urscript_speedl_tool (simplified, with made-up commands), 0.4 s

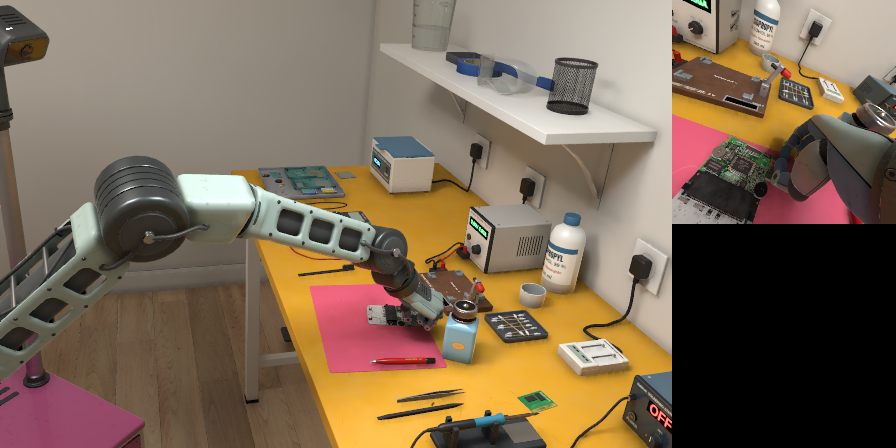R 202 689 1082, -3 96 27, 100 5 -6, 0, tips 15 32 90, 16 45 91, 6 38 54, -9 35 48, -18 35 44. Camera 702, 3 41 91, 100 -6 0

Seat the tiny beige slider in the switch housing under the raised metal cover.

speedl(in_tool([0.006, 0.013, 0.007, 0.02, 0.04, -0.06]), a=5)
rq_move(255)
set_thumb([0.000, 0.000, 0.000])
set_index([0.000, 0.000, 0.000])
set_middle([0.000, 0.000, 0.000])
set_ring([0.000, 0.000, 0.000])
set_little([0.000, 0.000, 0.000])
